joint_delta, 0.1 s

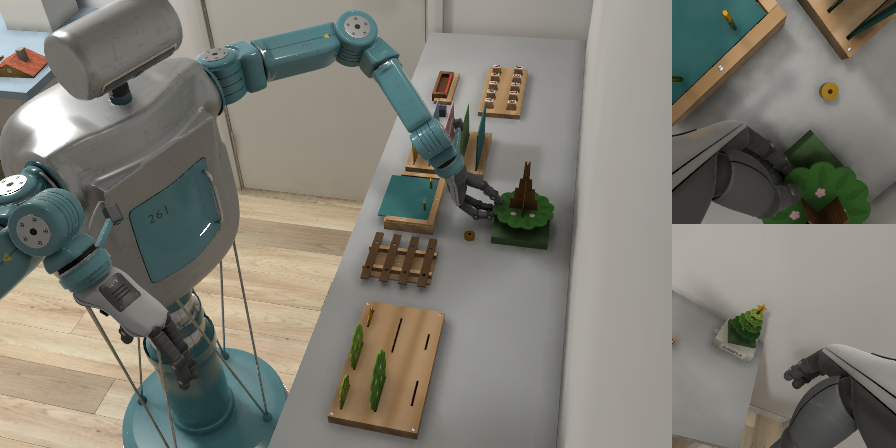R joints 104 63 -57 106 78 -98 38, 496 -334 391, 0 0 -100, 100 0 0, 96, tips 15 -12 123, 21 106 124, 4 106 125. L joints 101 67 -124 91 55 -41 -112, 568 517 67, 86 36 -35, 33 12 93, 9, tips 16 -45 123, 22 -70 127, 4 -66 125. Torso joints 288. Base. Camera 1097 -653 1133, -49 57 -66, 80 59 -8

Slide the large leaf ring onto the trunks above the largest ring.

L503523502542471483523513t499517501i499505498m500500500 B500500500
